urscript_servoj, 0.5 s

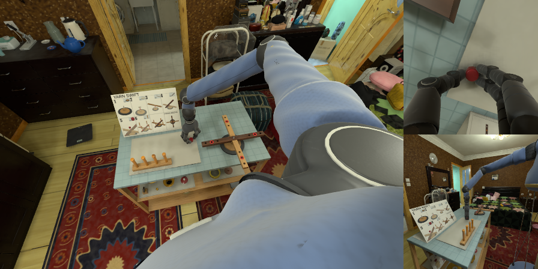R joints 79 46 -118 93 -55 -10 49, 700 -358 31, -1 0 -100, 5 100 0, 20, tips 0 -21 176, 15 21 178, -15 21 178. Torso joints 871. Base. Head -34 52. Camera 119 -50 939, 50 -34 -80, -56 -83 0
servoj([1.3781, 0.8054, -2.0522, 1.6298, -0.9668, -0.1689, 0.8539])
rq_move(222)
set_thumb([0.000, -0.021, 0.176])
set_index([0.015, 0.021, 0.178])
set_middle([-0.015, 0.021, 0.178])
set_torso([0.871])
set_base([0.000, 0.000, 0.0000])
set_head([-0.5989, 0.9154])

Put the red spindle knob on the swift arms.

servoj([1.4439, 0.8403, -2.0531, 1.7011, -1.0177, -0.1559, 0.8160])
rq_move(247)
set_thumb([0.000, -0.012, 0.173])
set_index([0.015, 0.014, 0.176])
set_middle([-0.015, 0.015, 0.176])
set_torso([0.874])
set_base([0.000, 0.000, -0.0002])
